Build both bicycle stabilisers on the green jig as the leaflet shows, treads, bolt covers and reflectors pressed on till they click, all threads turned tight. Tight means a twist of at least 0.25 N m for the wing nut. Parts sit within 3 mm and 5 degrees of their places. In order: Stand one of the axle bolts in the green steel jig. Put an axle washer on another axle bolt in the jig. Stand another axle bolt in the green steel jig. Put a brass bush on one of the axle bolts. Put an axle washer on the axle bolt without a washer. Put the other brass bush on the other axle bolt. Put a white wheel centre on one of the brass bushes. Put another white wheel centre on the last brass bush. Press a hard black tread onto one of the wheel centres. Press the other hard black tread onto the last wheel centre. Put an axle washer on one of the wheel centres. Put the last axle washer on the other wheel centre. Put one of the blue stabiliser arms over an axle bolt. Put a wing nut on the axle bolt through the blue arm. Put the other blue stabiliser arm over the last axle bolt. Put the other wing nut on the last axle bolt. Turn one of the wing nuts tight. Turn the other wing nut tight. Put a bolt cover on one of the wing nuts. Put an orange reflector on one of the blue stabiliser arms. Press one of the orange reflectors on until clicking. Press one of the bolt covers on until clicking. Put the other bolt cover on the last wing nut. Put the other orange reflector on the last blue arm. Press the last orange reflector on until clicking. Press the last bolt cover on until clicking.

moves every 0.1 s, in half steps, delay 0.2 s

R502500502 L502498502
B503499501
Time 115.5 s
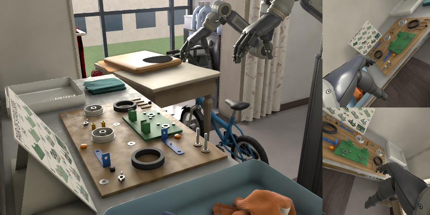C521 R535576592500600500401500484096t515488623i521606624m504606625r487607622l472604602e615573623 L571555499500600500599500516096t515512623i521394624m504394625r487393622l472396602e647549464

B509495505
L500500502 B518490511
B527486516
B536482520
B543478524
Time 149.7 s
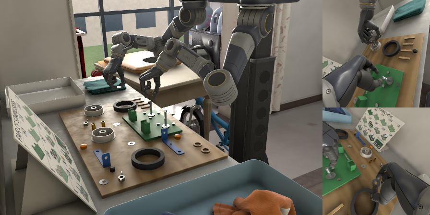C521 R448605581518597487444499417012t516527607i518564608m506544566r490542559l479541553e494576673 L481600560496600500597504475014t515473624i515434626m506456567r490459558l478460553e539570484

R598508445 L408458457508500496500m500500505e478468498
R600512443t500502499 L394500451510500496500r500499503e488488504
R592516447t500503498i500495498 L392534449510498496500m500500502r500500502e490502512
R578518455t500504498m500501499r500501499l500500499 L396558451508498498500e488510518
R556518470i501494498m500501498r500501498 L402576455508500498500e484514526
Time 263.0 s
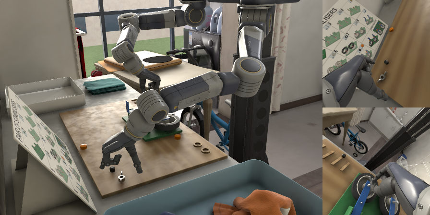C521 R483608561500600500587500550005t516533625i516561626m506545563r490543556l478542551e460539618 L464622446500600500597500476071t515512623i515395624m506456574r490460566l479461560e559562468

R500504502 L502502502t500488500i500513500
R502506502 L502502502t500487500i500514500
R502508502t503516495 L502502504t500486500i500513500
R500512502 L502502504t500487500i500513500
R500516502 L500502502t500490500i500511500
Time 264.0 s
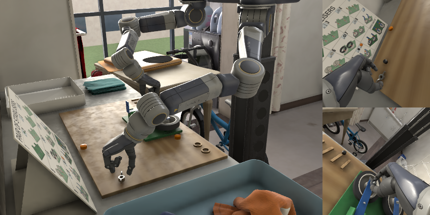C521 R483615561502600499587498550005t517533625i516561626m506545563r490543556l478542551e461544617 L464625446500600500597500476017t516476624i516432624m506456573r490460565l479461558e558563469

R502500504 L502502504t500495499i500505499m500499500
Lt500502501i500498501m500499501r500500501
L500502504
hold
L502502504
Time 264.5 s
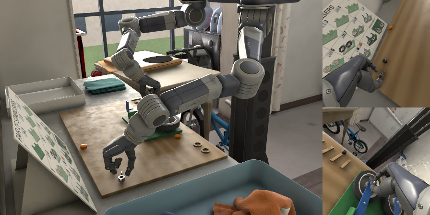C521 R483615561502600499587498550005t517533625i516561626m506545563r490543556l478542551e461544617 L464626447500600500597500476017t515476624i516431625m506456574r490460566l478461559e558564469

L502502502
L502502502
Le494494500
L502502504
L502506502
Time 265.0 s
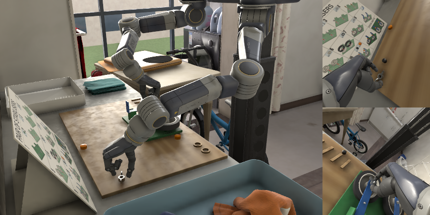C521 R483614561502600499587498550005t517533625i516561626m506545563r490543556l478542551e461544617 L464627447500600500597500476019t515477625i516430626m506456574r490460566l478461559e558563469

L502514504
Rt500516495 L500512502
L500506502
hold
hold
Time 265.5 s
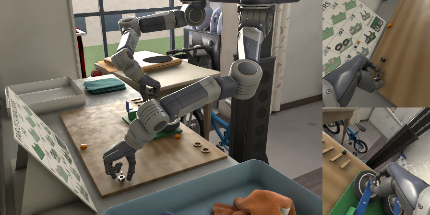C521 R483615561502600499587498550005t517533625i516561626m506545563r490543556l478542551e461544617 L464630447500600500597500476019t515477625i516430626m506456574r490460566l478461559e557564470

hold
R502498504500500502500t501508498i501492498 Lt500493500i500505500
R502496506502506504500t501500500i500499500
R500498506502532504500t500498500i500501500e496496524 Li500506500
R500498504500560502500t500497500i500502500 Lt500495500i500506500
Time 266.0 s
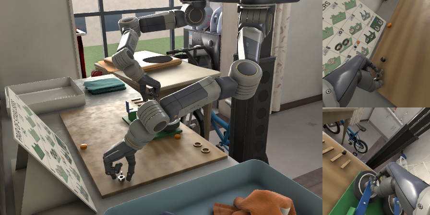C521 R483614561501600499587499549006t517533625i516561626m506545563r490543556l478542551e461544618 L464630447500600500597500476015t515474625i516432626m506456574r490460566l478461559e557564470

R500498504500574500500t500497500i500504500 Lt500495500i500506500
R502498502500578500500t500494499i499507499m500500502r500499502l500499501e503508570 Lt499495500i500507500
R500498502498578500500t499496499i499505499m500497504r500497503l501497503 Lt500498499i500504499
R500500502498570500500m500499508r500498506l500499504 L502496504t500493497i501509497m500500499r500500499l500500499
R502500502500544500500m500499507r500499504l500499503e506502538 L506482512500498500500t501487495i502513495m500500497r500500497l500500497
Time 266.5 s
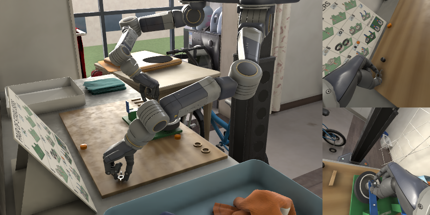C521 R483614562500600501600500491014t516527625i516567626m506545564r490542557l478541551e460545631 L464629447500600500597500476006t515468625i515438627m506456574r490460566l478461559e557565470

Rm500500503l500501504 L512466526500496500500t502484495i503515495l501500497
Ri500499500m500500502r500500502l501499504 L522460550500492500500m500500497r500500497
Rm500500502r500500502l501499504 L533460578500488500500i502514495m500500497r500500497l501499498e570494481
Rr500500502 L543460600500484500500m500500497l501499498e570490481
Rm500500502r500500502 L547460612500482500500m500500497r500500497l500500498e564492488
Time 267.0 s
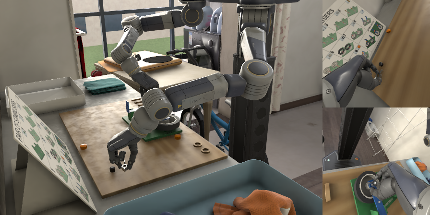C521 R483614562500600501594500465015t515525624i515569626m507543571r490541562l479540558e462545641 L467623455500600500598500481005t515467624i516439626m506456571r490460563l479460556e565564468

Rm500501502r500500502 L547462618502482500500m500500497r500500497l500500498e550498496
Rr500500502 L549464620502480500500e536502500
L549468622502480500500m500500497r500499497l500499498
L549470622502480500500
L549472620502480498500
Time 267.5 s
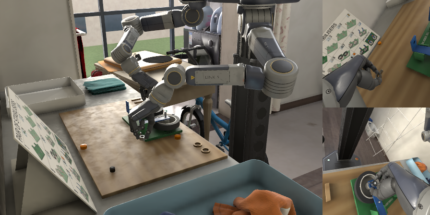C521 R483614562500600501594500465015t515525624i515568626m507544574r490540566l479539559e462545641 L481613488500600499600500500005t515468624i515439625m507455567r490460558l479460553e583564465

L549474620500480498500m500500497r500499499l500499499
L547478618500480500500
L547484614500482500500e442532524
L541492594500484498500r499499499l500500499e440526524
L529498568500488498500e450524524
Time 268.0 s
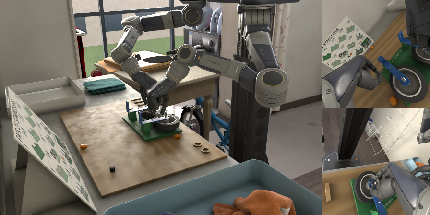C521 R483614562500600501594500465015t515525624i515568626m507544574r490540566l479539559e462545641 L494606520499600500598501518005t515468624i515439625m507455563r490458557l478458551e575573471

L518502542502494500500e470516518
L510506522500498500500e486508510
L506506510500498498500e494506504
L504506506
L502502502500500500500
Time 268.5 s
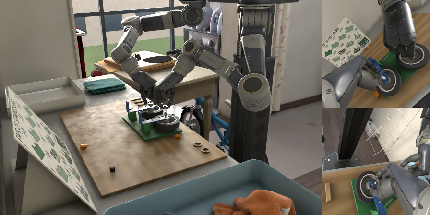C521 R483614562500600501594500465015t515525624i515568626m507544574r490540566l479539559e462545641 L498607531500600500597500524005t515468624i515439625m507455563r490458556l478458551e568577475

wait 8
R502498500 L502500500
hold
R502500500 L502500500
R502500500
hold
hold
L502500500500500504500
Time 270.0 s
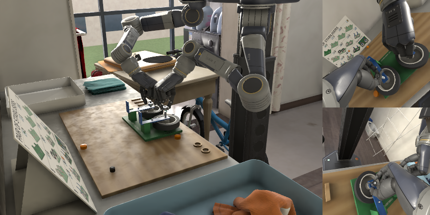C521 R483614562500600501594500465015t515525624i515568626m507544574r490540566l479539559e462545641 L498608531500600500597500525005t515468624i515439625m507455563r490458556l478458551e568577475

L502502500498500506500
L504506500498500506500
L502508502
L502510502
L502510502
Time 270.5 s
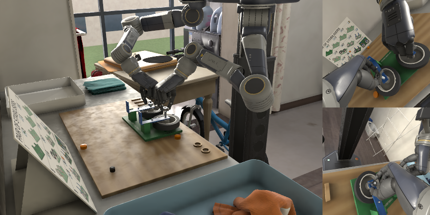C521 R483614562500600501594500465015t515525624i515568626m507544574r490540566l479539559e462545641 L498609531497600499597503525005t515468624i515439625m507455563r490458556l478458551e570578475

L502512500
L502516500
L502520502
L502520500
L502512500
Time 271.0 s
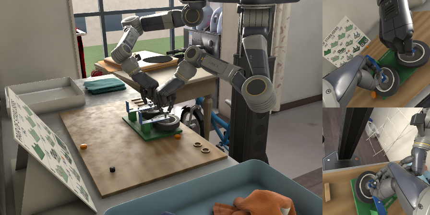C521 R483614562500600501594500465015t515525624i515568626m507544574r490540566l479539559e462545641 L498613531497600499597503525005t515468624i515439625m507455563r490458556l478458551e572579475

hold
hold
R502500500500536500500 L500498500500544496500t501490497i502509497e512448460
R500500500500572500500 L500496500500586492500t500498499i500502499
R500498502498580500500e519488570 L502496500500596494500t500501500i500499500
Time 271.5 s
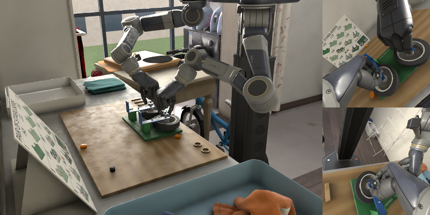C521 R483614561500600501593500462015t515525624i515568626m507544574r490540566l479539559e462545641 L498615531497600499598503521005t515467624i515439625m507455563r490458556l478458551e573579476

R502498502498576500500 L502496502502594498500t499503500i500498500
R502498502500568500500 L502498500502584500500t499504500i500498500
R502498502500560500500e504458522 L500496500502572502500t499506500i500496500m500500501r500500501l500500501
R500498502500554502500e496436504 L498496500502566502500t499504500i500496499m500501505r500500503l501501504e468442494
R500498502500552502500 L498498500502562500500m500501504r500501503l500501503
